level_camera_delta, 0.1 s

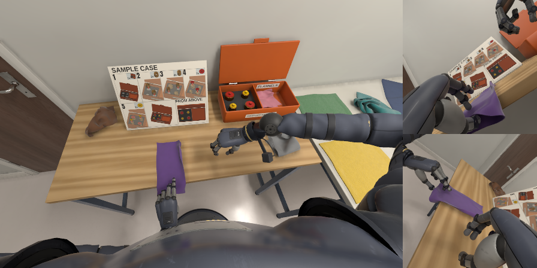R 85 573 271, -14 99 1, -99 -14 4, 28, tips 15 25 124, 23 68 125, 6 69 125, -10 40 66, -22 39 60. L -116 667 147, -11 57 81, 7 82 -57, 30, tips 15 -30 125, 24 -89 129, 7 -60 127, -10 -40 66, -21 -39 59. Base. Head -8 58. Camera 1526, 0 85 53, 100 0 0

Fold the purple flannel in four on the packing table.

R500500500500500500499t500499500i500500500m500500500r500500500l500500500 L500499499500500500550t500533499i500494497m499466498r500500499l500500500 B500500500
